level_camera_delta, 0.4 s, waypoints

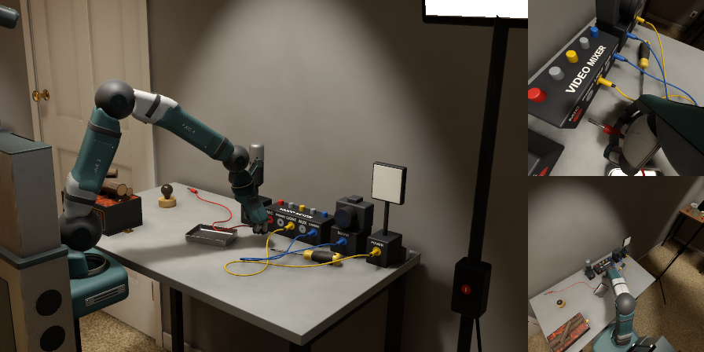R -27 634 1612, -15 80 57, 59 54 -60, 1, tips 18 35 106, 19 57 107, 7 45 63. Camera 669, 0 28 96, 100 -1 0

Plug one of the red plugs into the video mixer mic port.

R505503505500500500499t501508496i501492497m500500499
